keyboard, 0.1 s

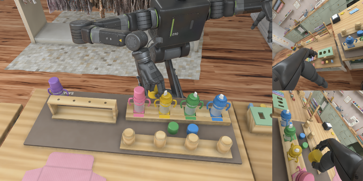R 71 636 631, -1 100 0, 58 1 -81, 39, tips 15 20 124, 24 73 126, 6 74 125, -10 43 56, -22 42 51. L 569 504 863, 0 100 0, -30 0 95, 96, tips 15 12 123, 21 -106 124, 4 -106 125, -13 -107 122, -28 -104 102. Base. Camera 855, 0 71 70, 100 1 0

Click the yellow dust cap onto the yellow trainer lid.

R> d15 f3 w10 x15
